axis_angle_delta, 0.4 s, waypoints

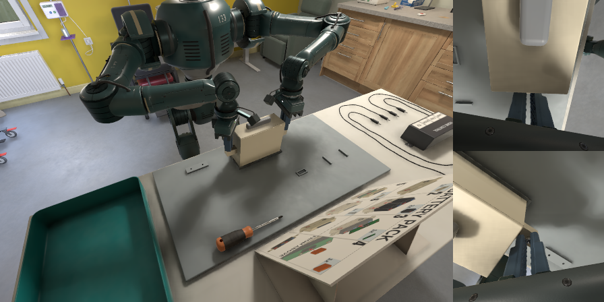R 417 -75 105, 1 1 -100, 73 -68 0, 8. L 418 149 105, 0 0 -100, -98 19 0, 8. Base. Camera 865 -293 571, -65 30 -70, 45 89 -3

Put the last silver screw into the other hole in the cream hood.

right position: -0.1 0.0 -0.2; rotation: 0.01 0.01 -1.00 51.3; gripper: 0.0
left position: -0.1 0.0 -0.4; rotation: 0.00 0.01 -1.00 51.3; gripper: 0.0
base: 0.0 0.1 0.0
